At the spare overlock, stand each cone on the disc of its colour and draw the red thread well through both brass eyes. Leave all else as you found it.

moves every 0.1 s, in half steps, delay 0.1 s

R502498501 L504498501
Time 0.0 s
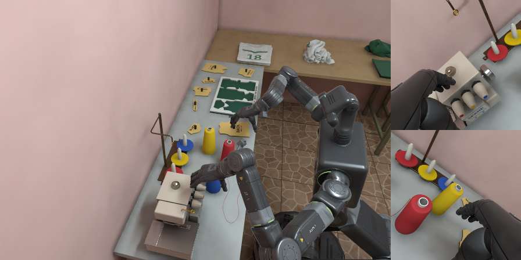C542 R558733505500600500406500535096t515488623i521606624m504606625r487607622l472604602e618700566 L512720408500600500594500466096t515512623i521394624m504394625r487393622l472396602e562715340

R504492501 L504490501
R506476502e501492496 L506474500e495496509
R506456500499500502500e505478495 L506456500499500502500e496486515
R504442499e508464492 L506442500e497472518
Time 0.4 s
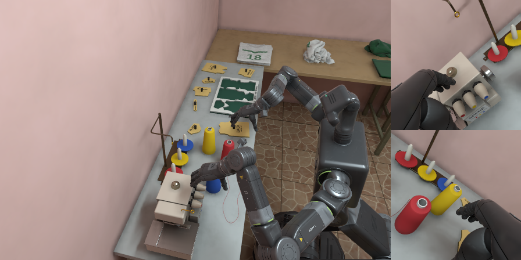C542 R558730505500600500406500535096t515488623i521606624m504606625r487607622l472604602e618699565 L512716408500600500594500466096t515512623i521394624m504394625r487393622l472396602e561715341

R504438499e509458490 L504438501e497466520
R502442501e506456491 L501440502500500500500e497464520
R499452502e508460492 L499450502e500466516
R499456504e508460494 L499456502e501468513
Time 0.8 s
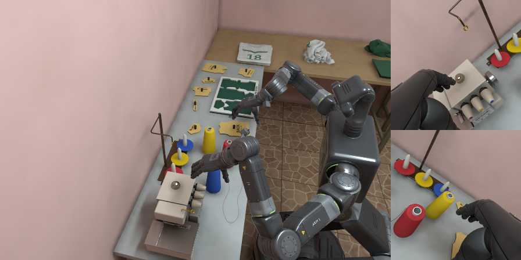C542 R559718504500600500406500535096t515488623i521606624m504606625r487607622l472604602e619691564 L512705408499600500594501466096t515512623i521394624m504394625r487393622l472396602e561708345

R501460502e508464494 L499460502e501472513
R501466502e505468495 L501466502e501476513
R502480501500500500500e503478497 L501478502500500500500e501486511
R501494502e501492498 L501494502e499498510
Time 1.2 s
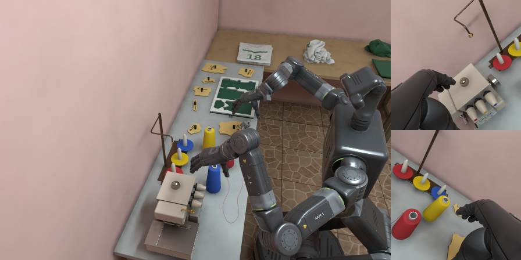C542 R558711505500600500406500535096t515488623i521606624m504606625r487607622l472604602e621684563 L512698408500600500594501466096t515512623i521394624m504394625r487393622l472396602e561702347

hold
hold
R502496501 L504494501500500500500
hold
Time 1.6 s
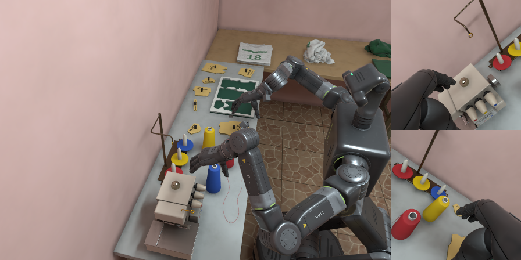C542 R558712505500600500406500535096t515488623i521606624m504606625r487607622l472604602e621683562 L511698408500600500594500466096t515512623i521394624m504394625r487393622l472396602e561702348

B500501501
B504509506
B510523514
B516537523
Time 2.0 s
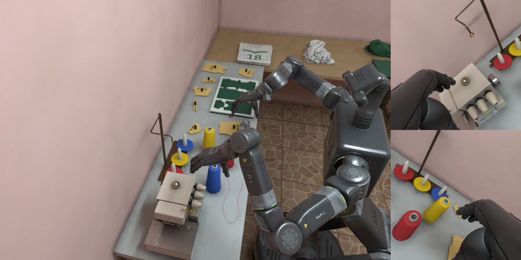C542 R557711503499600499406500534096t515488623i521606624m504606625r487607622l472604602e620683561 L512697406500600500594500467096t515512623i521394624m504394625r487393622l472396602e561702347

B518544527
B518541526
B513529519
B506514509
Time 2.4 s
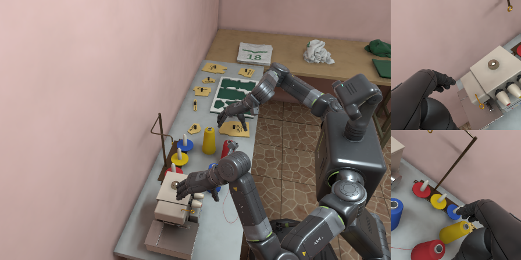C542 R538712479500600501404500526096t515488623i521606624m504606625r487607622l472604602e599683545 L500699379501600501597499474096t515512623i521394624m504394625r487393622l472396602e556702328

hold
hold
L503496503
hold
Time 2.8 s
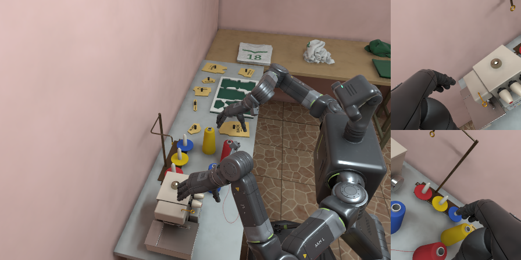C542 R539711481499600499403499526096t515488623i521606624m504606625r487607622l472604602e597683543 L502696381499600500597501474096t515512623i521394624m504394625r487393622l472396602e554702324

hold
hold
hold
hold
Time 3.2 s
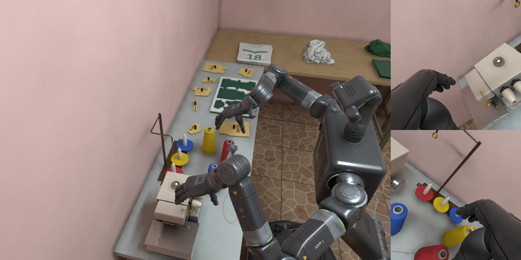C542 R537712478500600500403500526096t515488623i521606624m504606625r487607622l472604602e595683542 L500698378500600501597500474096t515512623i521394624m504394625r487393622l472396602e555702324

hold
hold
hold
Li499500500m500507500r500502500
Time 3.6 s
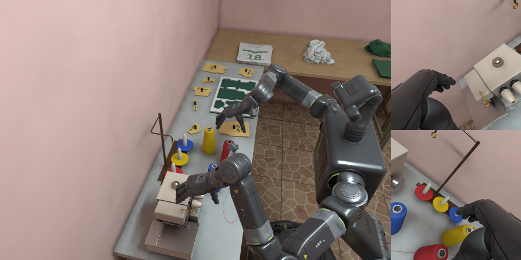C542 R538711479500600500403500526096t515488623i521606624m504606625r487607622l472604602e595683542 L501697379500600500597500474096t515512623i521394624m504394625r487393622l472396602e555702324

Li497500500m500533494r500520501l501508504
Li495500500m501556473r501552487l503537506
Li495500500m502552456r502563458l507561486
Lm502529460r502544447l506555457
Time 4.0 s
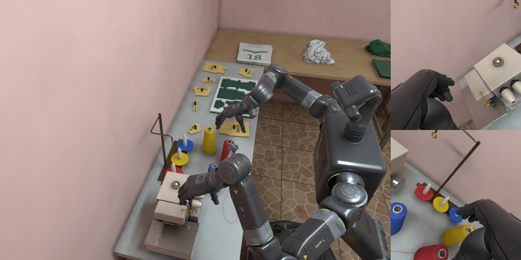C542 R538711479500600500403500526096t515488623i521606624m504606625r487607622l472604602e595683542 L500698379500600500597500474080t515512623i517395624m505439611r488430617l473419609e555702324

Lr502516459l505528452
Lm501503492r501502485l501504471
Lm500501494l500499491
Lr500500498l500500498
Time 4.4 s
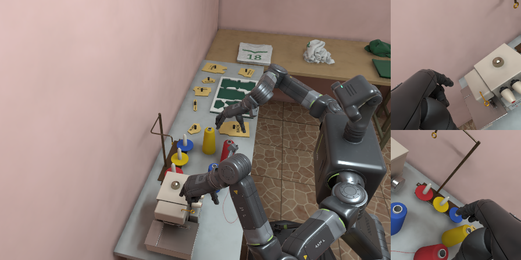C542 R538711479500600500403500526096t515488623i521606624m504606625r487607622l472604602e595683542 L500698379500600500597500474072t515512623i515395624m506457578r490461569l479461562e555702324

Lr500499496l500500498
Lr500499497
hold
hold
R489516478500492500500t500501500i500499500m500499500r500499500l500499500
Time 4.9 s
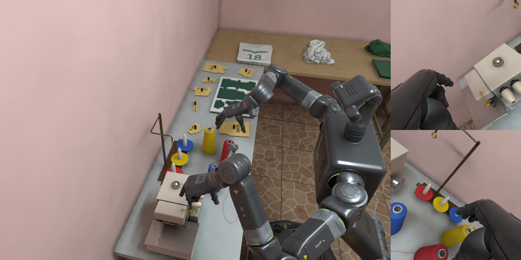C542 R538711479500600500403500526096t515488623i521606624m504606625r487607622l472604602e595683542 L500698379500600500597500474072t515512623i515395624m506457574r490460566l479461559e555702324

R473534455500482500500t500504501i500498501r500494500l500496502
R458552433500474500500t500518504i500491503m500494501
R450558424500472500500t500507501i500493501m500495500r500497500l500498501
R450560418500470500500t500504500r500495500
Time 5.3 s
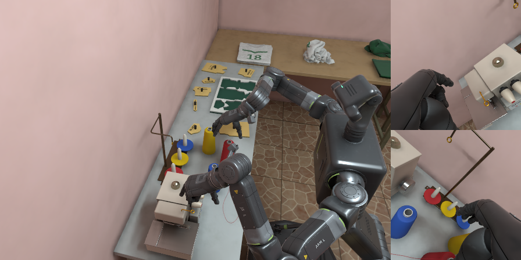C542 R533717471500600500401500516096t515493624i521603625m504605625r488602622l472601604e590686538 L500698379500600500597500474072t515512623i515395624m506457574r490460566l479461559e555702324

R450560418499470502500t500498498m500496499r500495500l500498501
R455554428499472502500t500501499i500498499m500496500l500495503
R464544442499476502500i500497500m500495500r500496500
R480526466t500505500i500498500m500498500r500498500
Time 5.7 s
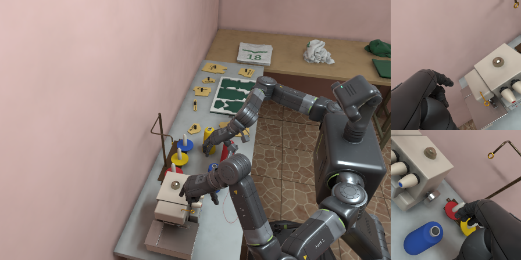C542 R522730455501600501400501496084t515498624i521597626m504598625r488597622l472599605e581692528 L500698378500600500597500474072t515512623i515395624m506457574r490460566l479461559e555702324

R493508488t500514501i500494501m500496500
Rt500499500i500499500m500498500
Rt500496500
hold
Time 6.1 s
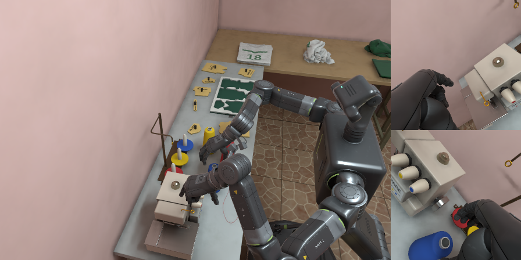C542 R519733451500600501401500490071t515507625i521591626m504594625r488595622l472596607e579694524 L500698379500600500597500474072t515512623i515395624m506457574r490460566l479461559e555702324

hold
hold
R503496503
hold
hold
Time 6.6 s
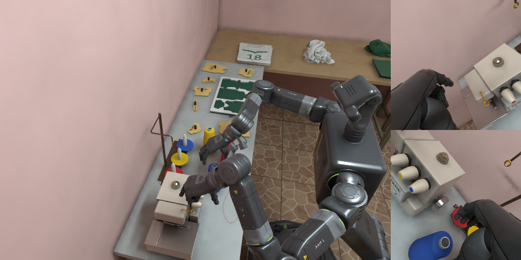C542 R519733451500600500401500490079t515500625i521593626m504594625r488595622l472595607e579694524 L500698379500600500597500474072t515512623i515395624m506457574r490460566l479461559e555702324

R504496501
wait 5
R504520501t500501500m500499500r500499500l500499500
R504544501t500504500i500498500r500495500l501496502
R503566503t501518501i500492501m500495500
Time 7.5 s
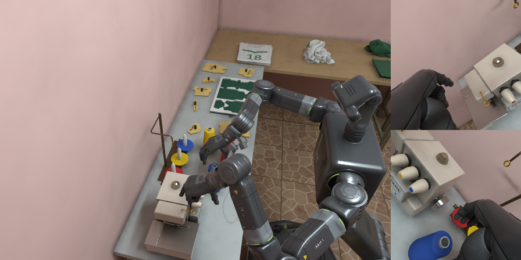C542 R520734451500600500401500490079t515500625i521593626m504594625r488595622l472595607e579695525 L500698379500600500597500474072t515512623i515395624m506457574r490460566l479461559e555702324

R503572505t500503500i500496500l500499501
R503570503t500502500i500497500m500495500r500497500l500497501
R504558501t499497499i500502499m500499500
R502532501t500510499i500497500m500497500r500498500
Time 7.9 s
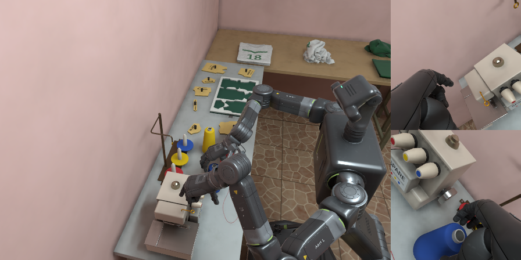C542 R520748451500600500401500490066t515508625i521588626m504589625r488590622l472591608e580702525 L500698379500600500597500474072t515512623i515395624m506457574r490460566l479461559e555702324

R502510501500498500500t500499500i500499500m500499500
hold
Rt500494500
hold
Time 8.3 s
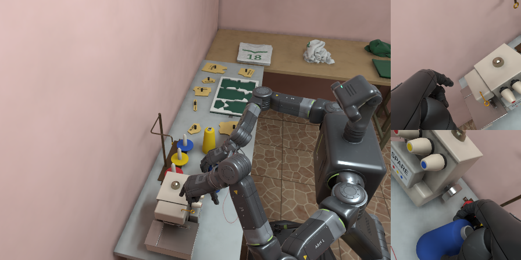C542 R520752451500600500401500489063t515509625i521587626m504587625r488588622l473587610e580704525 L500698379500600500597500474072t515512623i515395624m506457574r490460566l479461559e555702324

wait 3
Rt500501500m500498500r500498500
Rt500507500i500494500m500493500r500493500l499497499
Rt500512500i500489500m500488500r500488500l499492499
Rt500512500i500489500m500488500r500488500
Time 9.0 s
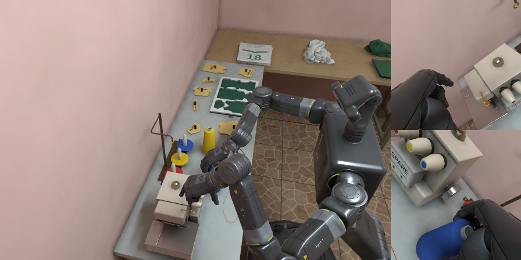C542 R520752451500600500401500489059t515510625i521584626m504583625r488584622l473585610e580704525 L500698379500600500597500474072t515512623i515395624m506457574r490460566l479461559e555702324

Rt500509500i500494500m500499500r500495500l500493499
Rt501510499i500496499m500499499r500499500l500499500
Rt502526494i499488498m500494498
Rt503539488i499479496m500488497
R504496501t503537488i499478496m500487497
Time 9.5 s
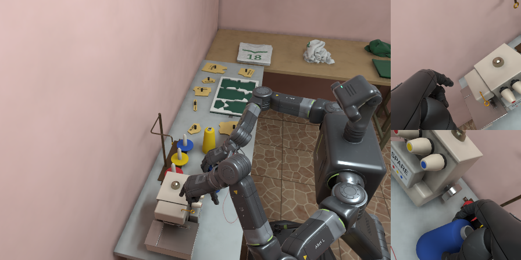C542 R520752451500600500401500489049t515517625i521581626m504580625r488576622l472578609e580704525 L500698379500600500597500474072t515512623i515395624m506457574r490460566l479461559e555702324

R501468502t503538487i499474494m501483496r500497500l500497500
R501434502r500496500l500495500
R494400513l500496500
R488392528500502500500m501483496
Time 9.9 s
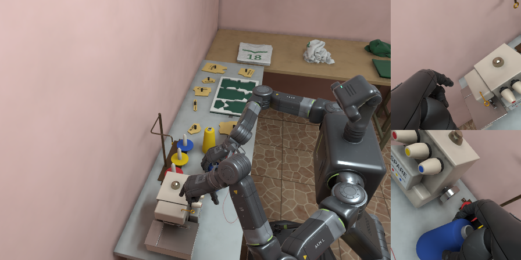C542 R520747451500600500401500489047t516518624i521580625m504580625r488574622l472576609e580701525 L500698379500600500597500474072t515512623i515395624m506457574r490460566l479461559e555702324

R475400555500504500500
R461420581500506500500t502537488i499476495m501484496
R452444601500506500500t502535488
R445452609499506502500t501534489i499477495
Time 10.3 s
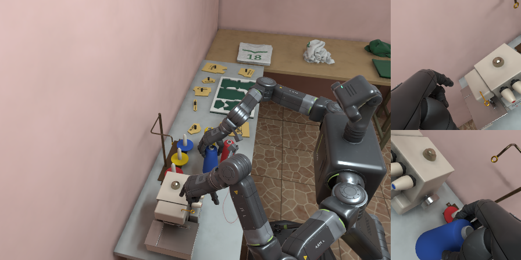C542 R515729461501600501400501491047t516518625i521580625m504580625r488573622l472574609e582692529 L501698378500600500597500474072t515512623i515395624m506457574r490460566l479461559e555702324

R444460615499508502500t501533490i499478496m501485497
R441466619499508502500t501532490i499479496
R443476619500508500500m501486497
R440484621500508500500t501531491i499480496
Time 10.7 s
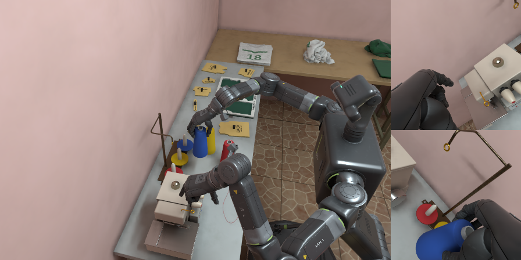C542 R503721483500600500400500496047t515518624i521580625m504580626r488573622l472574609e587689535 L500698379500600500597500474072t515512623i515395624m506457574r490460566l479461559e555702324

R441490619499508502500
R443496617501506502500
R451500603502506501500t502532491
R457498588502506501500
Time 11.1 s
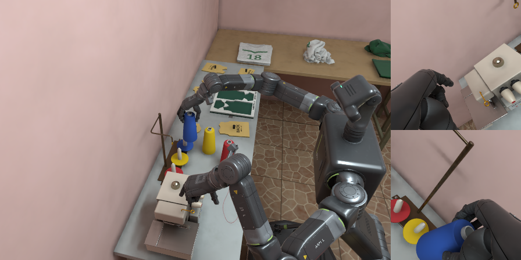C542 R491719507500600500400500501047t515517624i522579625m504579626r488573622l472574609e587689534 L500698379500600500597500474072t515512623i515395624m506457574r490460566l479461559e555702323

R475496555
R489496524
R501496502499500502500
hold
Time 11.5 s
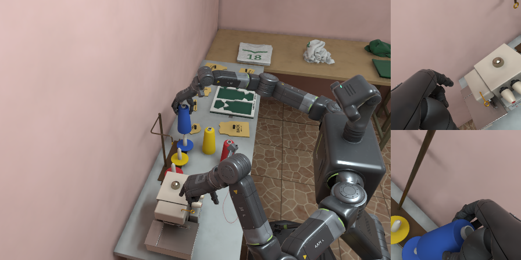C542 R484720520501600500400501504047t515517624i522579625m504579626r488573622l472574609e584689531 L500698379500600500597500474072t515512623i515395624m506457574r490460566l479461559e555702323

R504496499
hold
hold
R501496498
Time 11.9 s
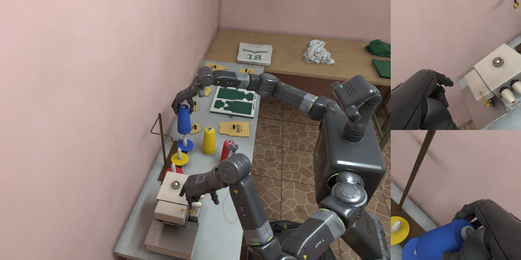C542 R484720519500600500400500504047t515517624i522579625m504579626r488573622l472574609e584689532 L500698379500600500597500474072t515512623i515395624m506457574r490460566l479461559e555702323

hold
hold
R504494499
hold
hold
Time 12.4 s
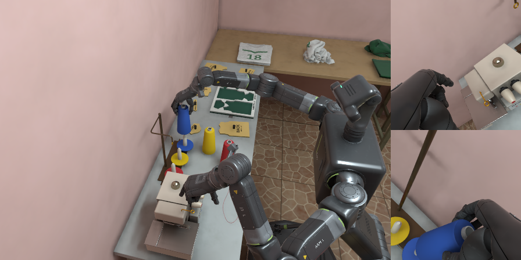C542 R484720519500600500400500504047t515517624i522579625m504579626r488573622l472574609e584689531 L500698379500600500597500474072t515512623i515395624m506457574r490460566l479461559e555702323

hold
hold
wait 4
Rt503531491
hold
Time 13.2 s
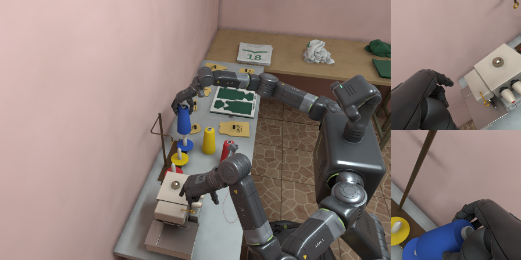C542 R484720519500600500400500504047t515517624i522579625m504579626r488573622l472574609e584689531 L500698379500600500597500474072t515512623i515395624m506457574r490460566l479461559e555702323

hold
Rt503533490
R504496501502500501500
R507494498513500512500
R512494493527500524500
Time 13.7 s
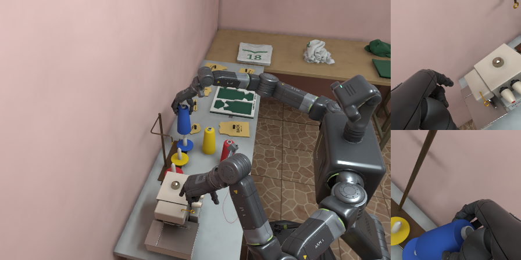C542 R484720519500600500400500504047t516517624i522579625m504579626r488573622l472574609e584689531 L500698379500600500597500474072t515512623i515395624m506457574r490460566l479461559e555702323

R515508492526500526500
R512526495515500514500
R504550499505500505500
R500566500
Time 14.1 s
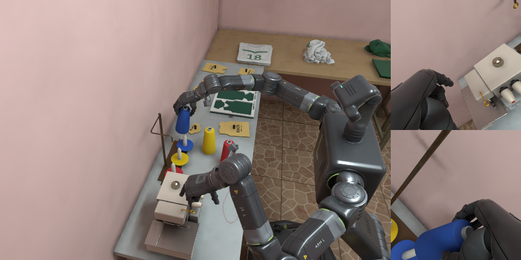C542 R486722518487598515401486503047t516517624i522579625m504579626r488573622l472574609e589691538 L501697379500600500597500474072t515512623i515395624m506457574r490460566l479461559e555702323

R502582501
R506604502t503536489i499478496m500486497
R505618505t505537488i499476495m500484496
R492506508499500498500t505531491i499478496m501485497
